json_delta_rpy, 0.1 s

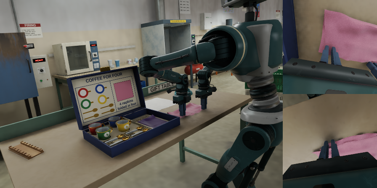R 322 -82 18, 1 0 -100, 5 100 0, 10. L 359 87 19, 0 0 -100, -4 -100 -1, 10. Base. Camera -370 1011 449, 74 -63 -24, -66 -74 -10

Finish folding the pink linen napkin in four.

{"right": {"position": {"x": -0.1, "y": -0.1, "z": -1.9}}, "left": {"position": {"x": 0.1, "y": -0.1, "z": -1.6}}}
